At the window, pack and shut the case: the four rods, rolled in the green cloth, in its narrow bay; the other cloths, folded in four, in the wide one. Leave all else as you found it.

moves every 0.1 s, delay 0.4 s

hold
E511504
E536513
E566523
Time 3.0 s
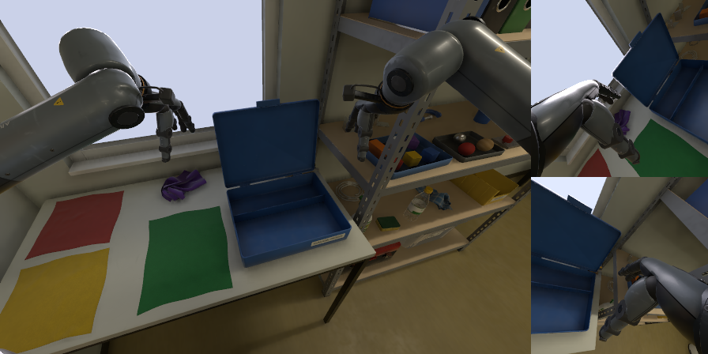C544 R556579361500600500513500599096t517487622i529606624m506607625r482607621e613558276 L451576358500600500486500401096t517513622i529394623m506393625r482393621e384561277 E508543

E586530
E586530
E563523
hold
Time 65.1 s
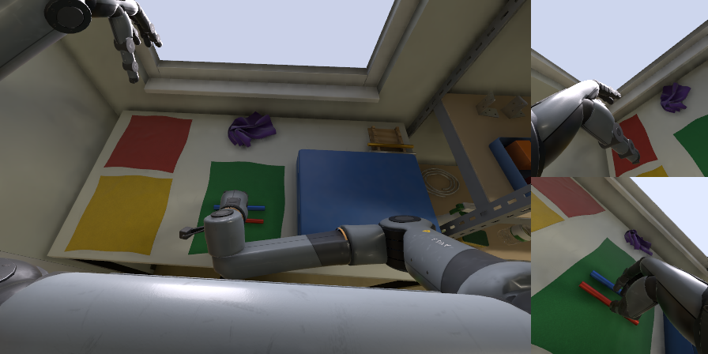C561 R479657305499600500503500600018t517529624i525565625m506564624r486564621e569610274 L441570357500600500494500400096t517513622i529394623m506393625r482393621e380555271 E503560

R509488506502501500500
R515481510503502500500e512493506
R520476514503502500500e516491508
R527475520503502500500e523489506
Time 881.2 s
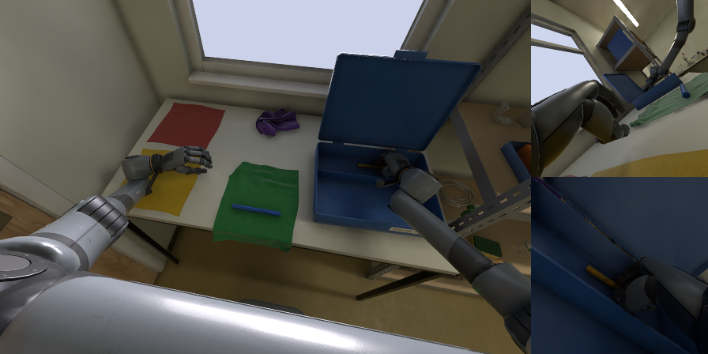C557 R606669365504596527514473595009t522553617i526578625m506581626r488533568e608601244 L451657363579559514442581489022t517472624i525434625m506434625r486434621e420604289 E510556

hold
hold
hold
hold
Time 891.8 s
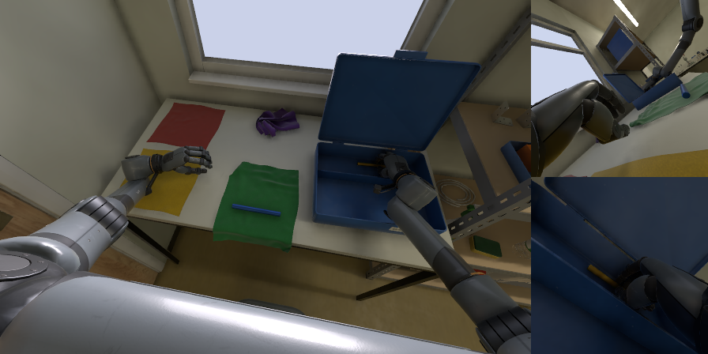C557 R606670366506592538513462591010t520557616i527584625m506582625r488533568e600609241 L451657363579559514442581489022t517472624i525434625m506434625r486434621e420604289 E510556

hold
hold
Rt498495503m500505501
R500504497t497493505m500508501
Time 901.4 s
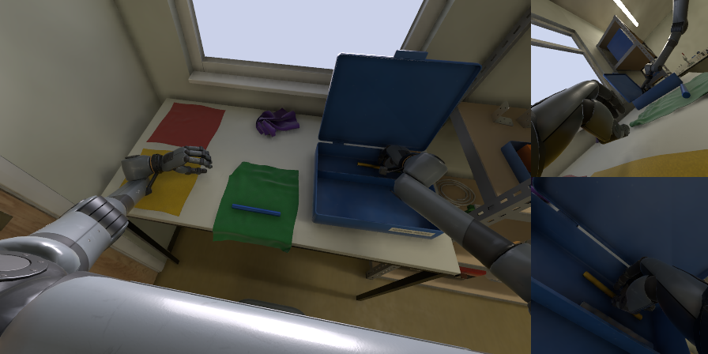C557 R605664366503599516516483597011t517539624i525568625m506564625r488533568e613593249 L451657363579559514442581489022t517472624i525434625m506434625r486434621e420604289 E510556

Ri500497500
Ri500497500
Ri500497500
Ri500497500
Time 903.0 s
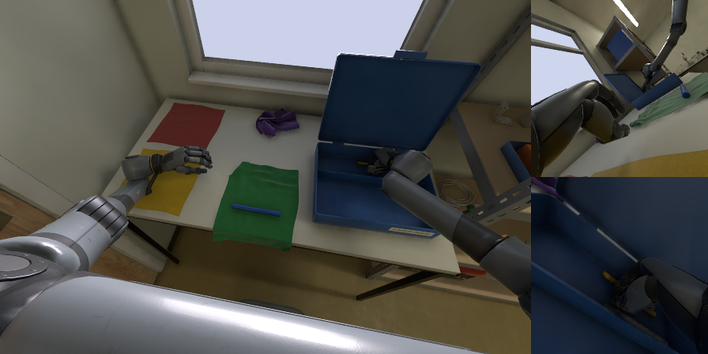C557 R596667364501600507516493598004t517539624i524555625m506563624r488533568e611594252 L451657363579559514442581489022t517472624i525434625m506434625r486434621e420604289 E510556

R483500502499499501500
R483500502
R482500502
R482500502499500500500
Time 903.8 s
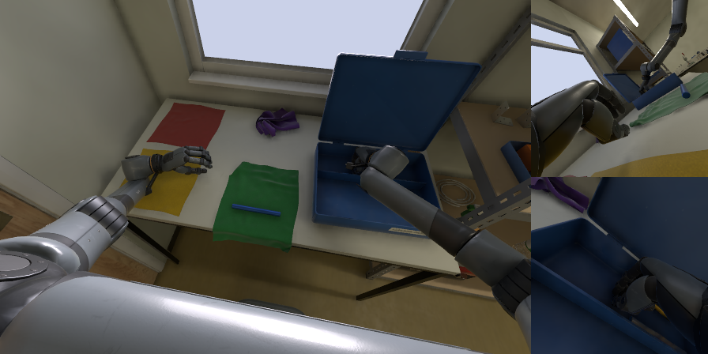C557 R581667365500600504515496599004t517538624i524555625m506563625r488533568e606597256 L451657363579559514442581489022t517472624i525434625m506434625r486434621e420604289 E510556

R484500501
R486500501
R490500501
R493500501
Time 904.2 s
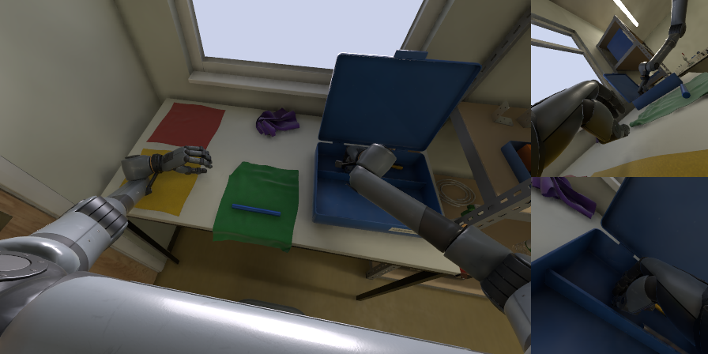C557 R573667366500600503515497599004t517538624i524555625m506563625r488533568e603598259 L451657363579559514442581489022t517472624i525434625m506434625r486434621e420604289 E510556

hold
hold
Rt500501500
hold
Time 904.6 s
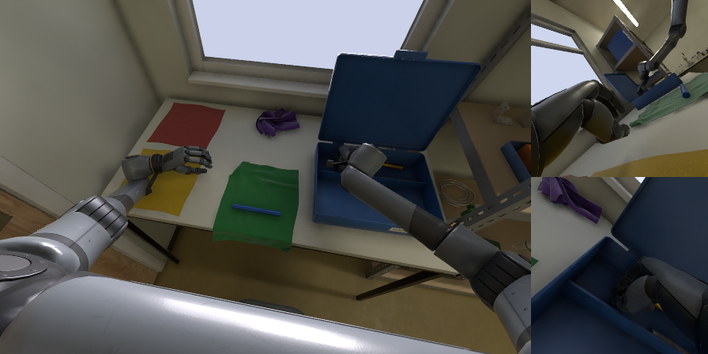C557 R568667367500600503515497599004t517538624i524555625m506563625r488533568e601600260 L451657363579559514442581489022t517472624i525434625m506434625r486434621e420604289 E510556

R500499500
R500496500
R501493500499500500500
R502488499497500500500t500499500
R504484499496500501500
R507482499495500501500
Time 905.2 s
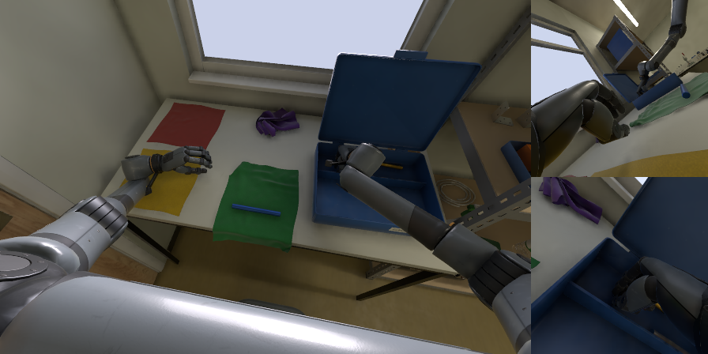C557 R567667367500600503515497599003t517539624i524555625m506563625r488533568e600600261 L451657363579559514442581489022t517472624i525434625m506434625r486434621e420604289 E510556

R510482498494499501500
R514482497493499501500
R517485496493500501500e511484504
R519488496493501501500
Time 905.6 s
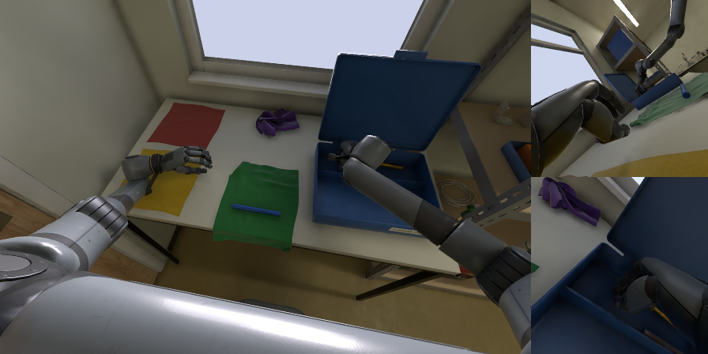C557 R568662367500600500515501599004t517539624i524555625m506563625r488533568e602598261 L451657363579559514442581489022t517472624i525434625m506434625r486434621e420604289 E510556

R520491495493500501500
R520493494493500501500
R519495494494500501500
R513497496
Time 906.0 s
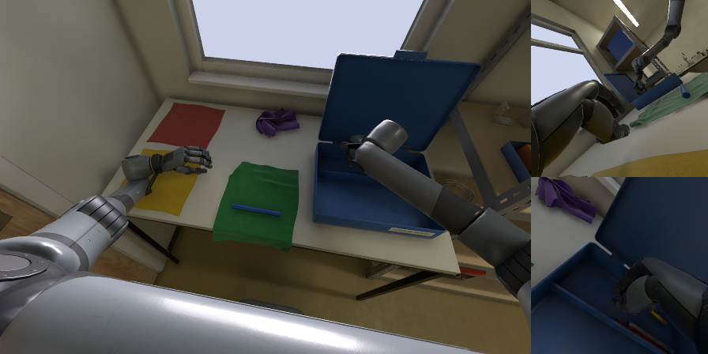C557 R575654365498599489515511598004t517538624i524555625m506563625r488533568e606592263 L451657363579559514442581489022t517472624i525434625m506434625r486434621e420604289 E510556

hold
hold
hold
Rt502495500i500496499m500493497
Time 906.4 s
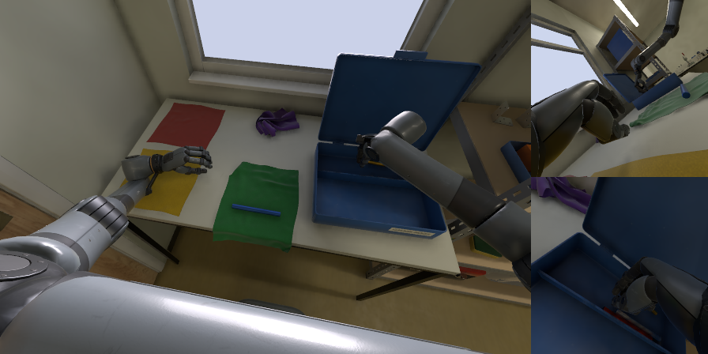C557 R582652362497598480515520597004t517538624i524555625m506563625r488533568e610588263 L451657363579559514442581489022t517472624i525434625m506434625r486434621e420604289 E510556

Rt503488502
Rt502487502m500493497
Rt500486502m500494497
Rt499488501m500494497
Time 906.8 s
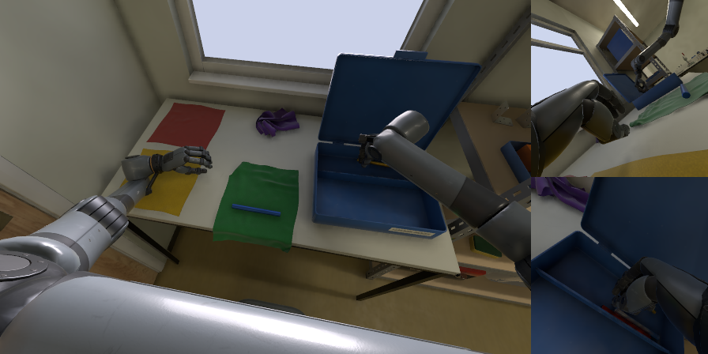C557 R584652362497598480514521597004t517538624i524555625m506563625r488533568e610587262 L451657363579559514442581489022t517472624i525434625m506434625r486434621e420604289 E510556

Rt499489500i500501500m500494497
Rt499490499m500494496
R500500500t499491499m500494496
Rt499490499i500499499m500495496
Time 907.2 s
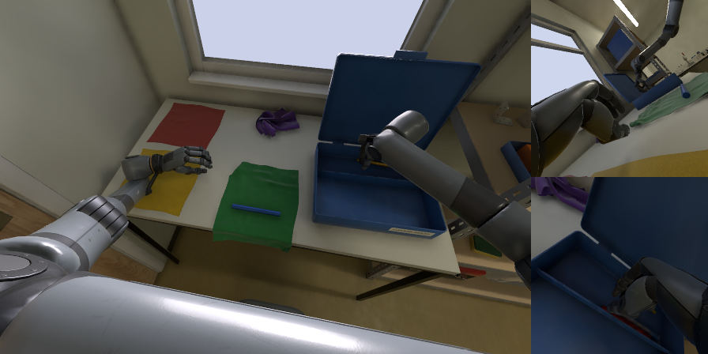C557 R583652362497598480514520597012t519523626i524551624m506553621r488533568e610587262 L451657363579559514442581489022t517472624i525434625m506434625r486434621e420604289 E510556

Rt499490499m500496497
Rt499492499m500497497
Ri500498499
Ri500498499m500499498
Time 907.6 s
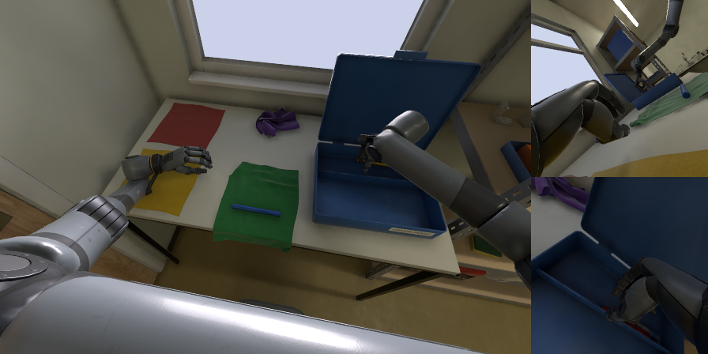C557 R583652362497598480514521597020t518513625i524552624m506547616r488533568e610587262 L451657363579559514442581489022t517472624i525434625m506434625r486434621e420604289 E510556

R503500499499500500500
R507501499498500500500i500499499
R511501499497500500500i500499499
R514501498496500500500i500499499
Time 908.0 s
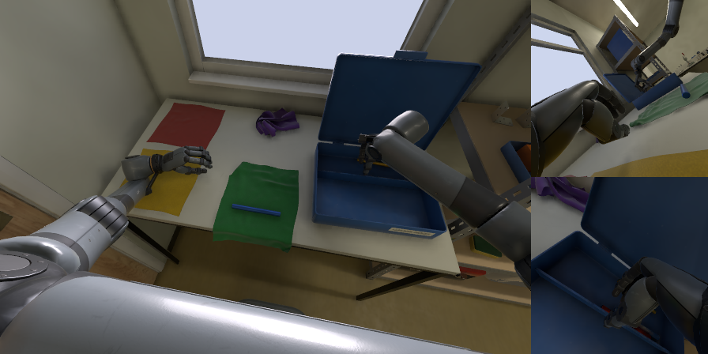C557 R583652362497598480514521597027t517503624i524551623m506543613r488533568e610587262 L451657363579559514442581489022t517472624i525434625m506434625r486434621e420604289 E510556

R518501497495500501500i500498499
R520501496494500501500i500498499
R521501496494500501500
R521501496494500501500i500499499
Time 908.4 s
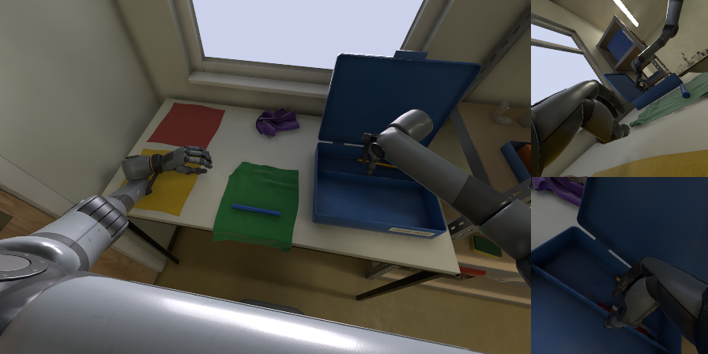C557 R587652361496597476514524596026t516502624i524548621m506542612r488533568e610587263 L451657363579559514442581489022t517472624i525434625m506434625r486434621e420604289 E510556

R521501496494500501500
R521501497494500501500
R521501497494500500500i500499499
R520502496494500500500
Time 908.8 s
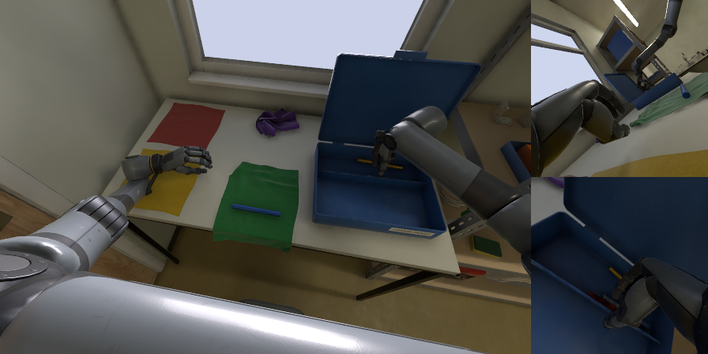C557 R595653359495595468514532594025t516502624i524546620m506542612r488533568e611585264 L451657363579559514442581489022t517472624i525434625m506434625r486434621e420604289 E510556

R518502496495500501500i500499499
R515501497496500501500i500499499
R512501498496500500500i500499499
R508500499i500499499
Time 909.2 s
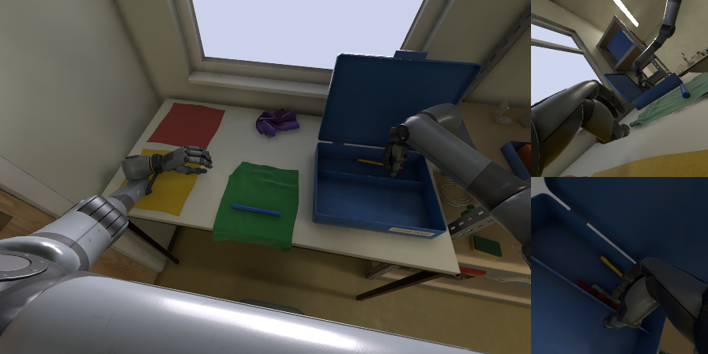C557 R605653358494591460514541590025t516502624i523545619m506542612r488533568e611583266 L451657363579559514442581489022t517472624i525434625m506434625r486434621e420604289 E510556

R504500499499500500500i500499499
Ri500499499
Ri500499499
Ri500499499
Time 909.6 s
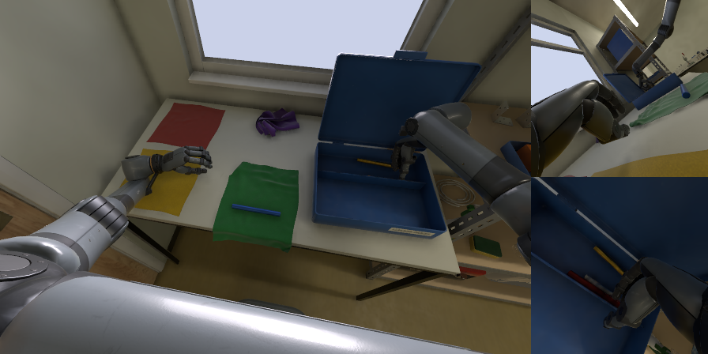C557 R611654356493588454513547587024t516502624i523544618m506542612r488533568e610581269 L451657363579559514442580489022t517472624i525434625m506434625r486434621e420604289 E510556

Ri500499499
Ri500499499
Ri500499499
Ri500499499
Ri500499499
Ri500499499
Rt500496500i500499499m500499498
Rt502495500
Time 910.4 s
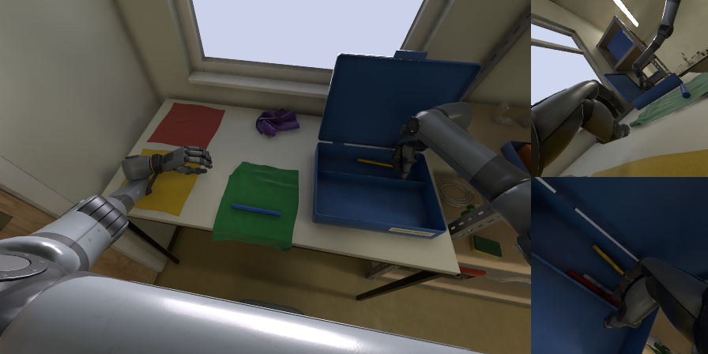C557 R611654356493588453513547587023t516502624i523541614m506542612r488533568e609581269 L451657363579559514442581489022t517472624i525434625m506434625r486434621e420604289 E510556

Rt503490498i500500499m500499498
Rt503488497
Rt501488497
Rt500489497
Rt499491497
Rt499491497
Rt499492497
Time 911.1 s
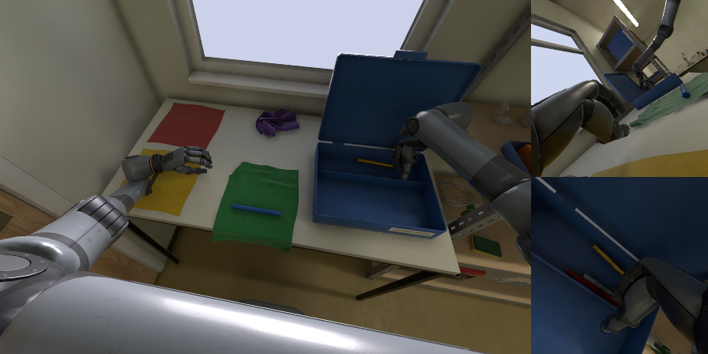C557 R611654356493588453513547587031t519493623i523541613m506541609r488533568e609581269 L451657363579559514442581489022t517472624i525434625m506434625r486434621e420604289 E510556

hold
Rt500493497
hold
Rt500495497
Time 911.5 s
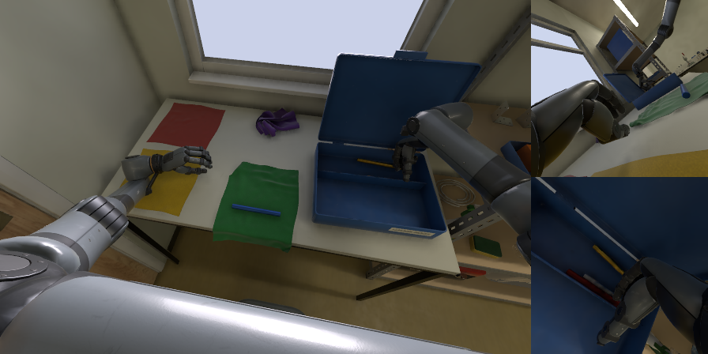C557 R611654356493588453513547587044t518480619i523541613m506541609r488533568e609581269 L451657363579559514442581489022t517472624i525434625m506434625r486434621e420604289 E510556

hold
R500501501
R500503502501500500500t499500500
R500505502502500500500t500502501
R501506502502500499500
R501507503502501499500t500500501
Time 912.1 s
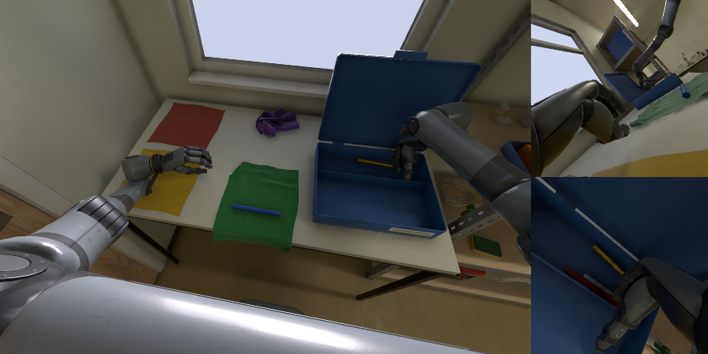C557 R611654356493588453513547587049t518476617i523541613m506541609r488533568e609581269 L451657363579559514442581489022t517472624i525434625m506434625r486434621e420604289 E510556

R500508504503501500500t500500501
R500508504503500500500
R501507503t499493497
R501506502502500500500t499494497
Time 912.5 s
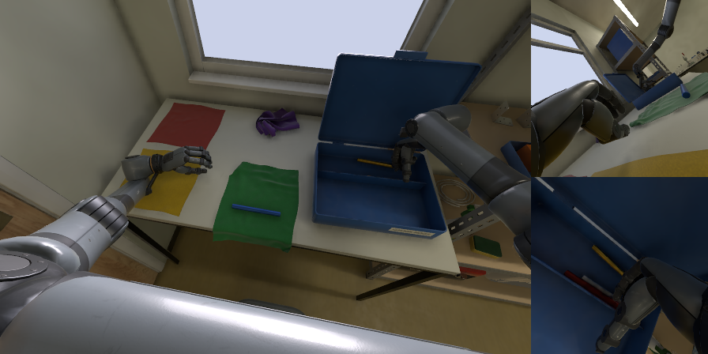C557 R611656357494589455513545588049t518475617i523541613m506541609r488533568e609582269 L451657363579559514442581489022t517472624i525434625m506434625r486434621e420604289 E510556

R500504502t500495497
hold
Rt500498499
Rt500501501
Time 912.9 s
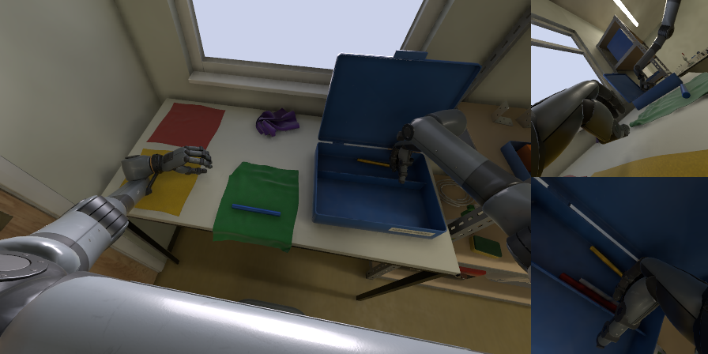C557 R612659359493591458514542589046t518478618i523541613m506541609r488533568e607583270 L451657363579559514442581489022t517472624i525434625m506434625r486434621e420604289 E510556

hold
Rt500498499
hold
hold
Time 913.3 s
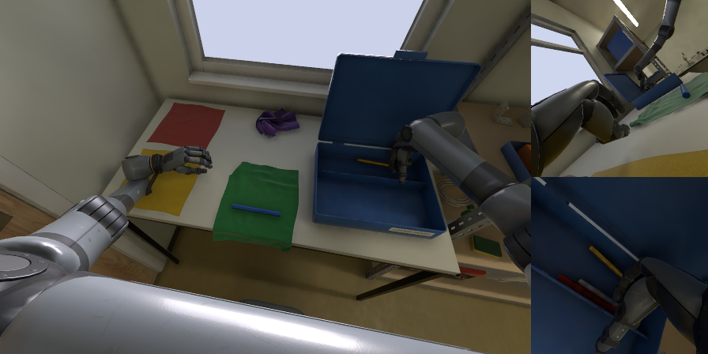C557 R612660359493591459514541590051t518474616i523541613m506541609r488533568e607584270 L451657363579559514442581489022t517472624i525434625m506434625r486434621e420604289 E510556

R500500500
R500501500
R500503500
R500504500
R500505500
R500505500501500499500
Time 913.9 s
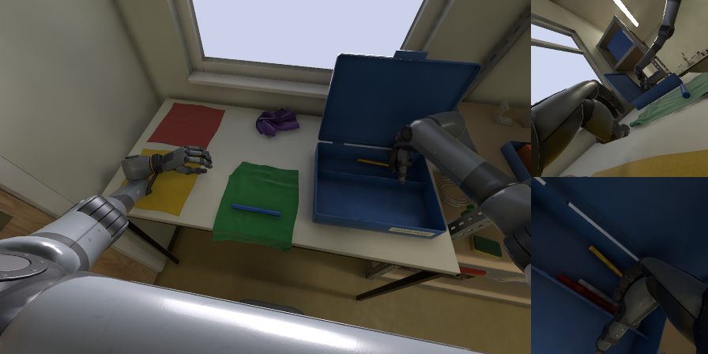C557 R612660359493591459514541590050t518474616i523541613m506541609r488533568e607584270 L451657363579559514442581489022t517472624i525434625m506434625r486434621e420604289 E510556

R500505500
R500506500500500500500
R500506500
R500506500
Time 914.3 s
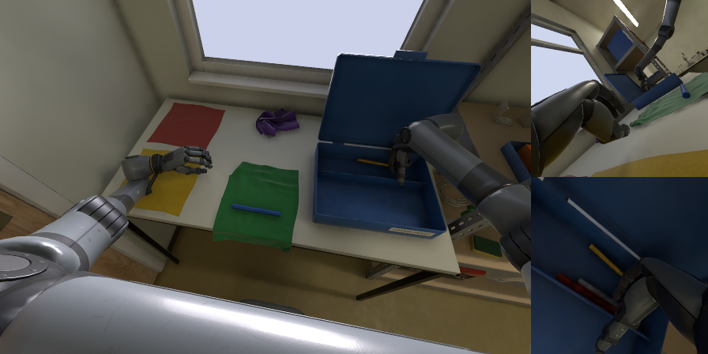C557 R612662359494591460514541590050t518474616i523541613m506541609r488533568e606585270 L451657363579559514442581489022t517472624i525434625m506434625r486434621e420604289 E510556

R500505500
R500506500
R500506500
R500506500
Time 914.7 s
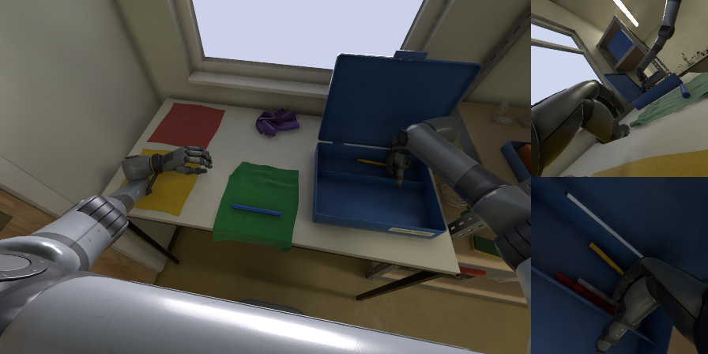C557 R612665359494591460514541590050t518474616i523541613m506541609r488533568e605585271 L451657363579559514442581489022t517472624i525434625m506434625r486434621e420604289 E510556

R500505500
R500505500
R500505500
R500505500
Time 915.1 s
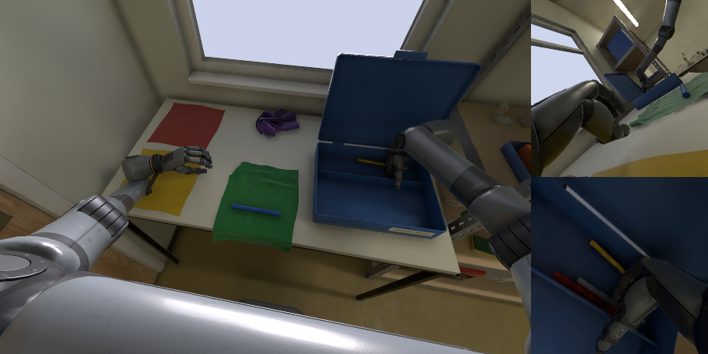C557 R612667359494591460514541590050t518474616i523541613m506541609r488533568e604586271 L451657363579559514442581489022t517472624i525434625m506434625r486434621e420604289 E510556

R500500499
R500499499m500501501
hold
hold
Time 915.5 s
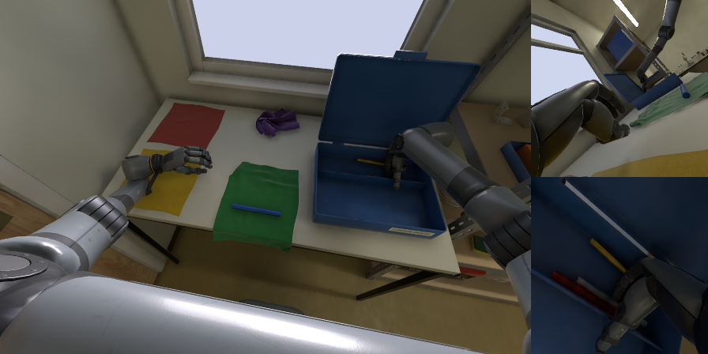C557 R612669360494592460514540590050t518474616i523541613m506540609r488533568e603587272 L451657364579559514442581490022t517472624i525434625m506434625r486434621e421604289 E510556

hold
hold
Rm500503503
hold
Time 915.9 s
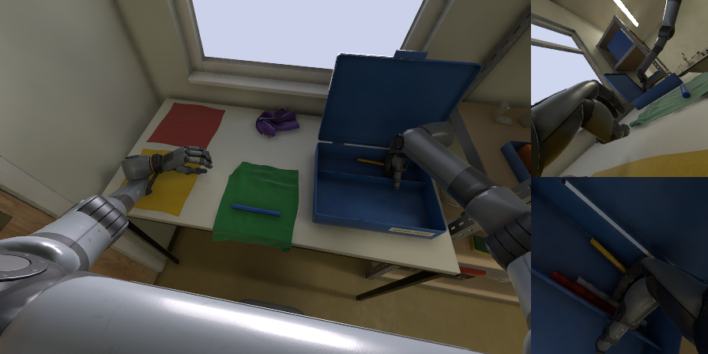C557 R612669359494591460514540590050t518474616i523541613m506541609r488533568e603587271 L451657363579559514442581489022t517472624i525434625m506434625r486434621e420604289 E510556

hold
Rm500502502
Rm500502502
Rm500501502
Rm500501502
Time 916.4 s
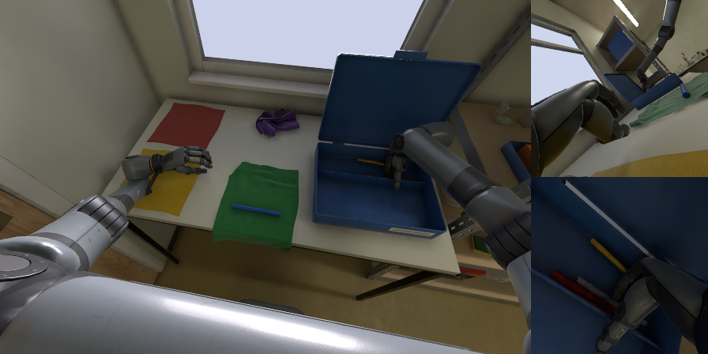C557 R612669359494591460514541590051t518474616i523541613m506542611r488533568e603587272 L451657363579559514442581489022t517472624i525434625m506434625r486434621e420604289 E510556

Rm500500501
Rm500499500
Rm500498499
Rm500498498
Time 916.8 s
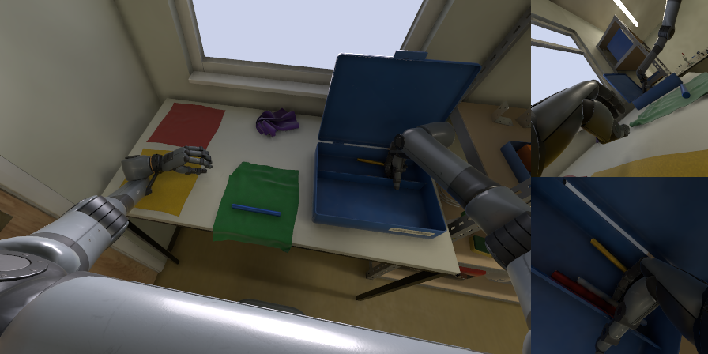C557 R612669359494591460514541590052t518474616i523541613m506544614r488533568e603587272 L451657363579559514442581489022t517472624i525434625m506434625r486434621e420604289 E510556

Rm500500499
hold
hold
R500500501m500501501
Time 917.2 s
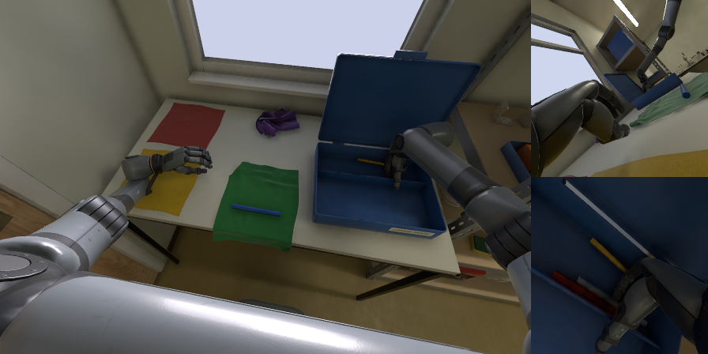C557 R612669359494591460514541590052t518474616i523541613m506544614r488533568e603587272 L451657363579559514442581489022t517472624i525434625m506434625r486434621e420604289 E510556

Rm500501501
R500501502m500502501
hold
R500503501
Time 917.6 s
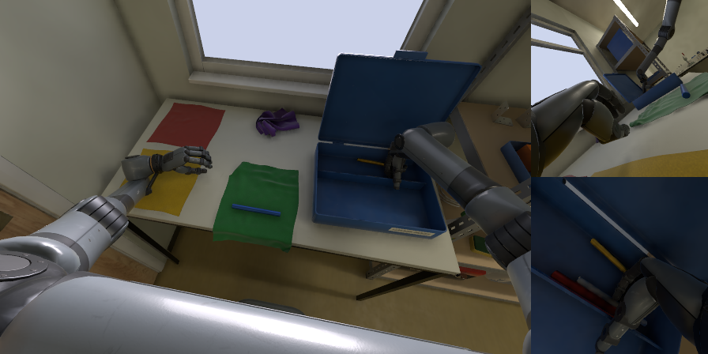C557 R612669359494591460514541590052t518474616i523541613m506543613r488533568e603587272 L451657363579559514442581489022t517472624i525434625m506434625r486434621e420604289 E510556

R500504500
R500501500
hold
hold
